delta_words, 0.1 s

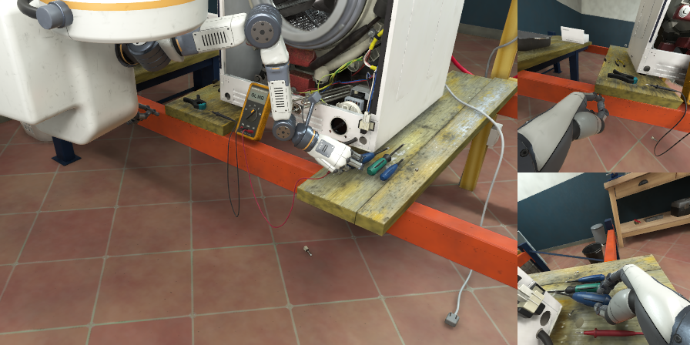R 262 637 1095, 61 61 49, 62 1 -78, 18, tips 15 31 124, 23 60 125, 7 68 125, -10 43 56, -22 42 51. L -364 696 1415, 71 69 -8, -20 8 -98, 0, tips 33 -78 94, 28 -110 122, 6 -40 64, -10 -38 59, -22 -38 55. Camera 1238, 1 53 85, 100 -1 0

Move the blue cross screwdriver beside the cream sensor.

R up 3 close 15t503528489i499488495m499484493r500500501l501500500 L right 0t500500501i500500500m500500500r500501500l500500500
